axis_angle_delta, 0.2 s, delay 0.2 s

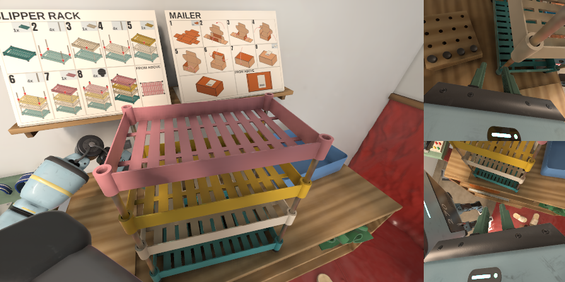R 297 -147 459, 15 55 -82, 96 -27 0, 24. L 439 449 145, 31 -62 -72, -90 -45 0, 35. Base. Head 27 36. Camera 162 40 637, 72 37 -59, 45 -89 0

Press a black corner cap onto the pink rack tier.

right position: 0.0 0.0 0.0
left position: 7.5 -1.5 -3.2; rotation: -0.02 -0.03 -1.00 12.3
head: -0.1 0.1
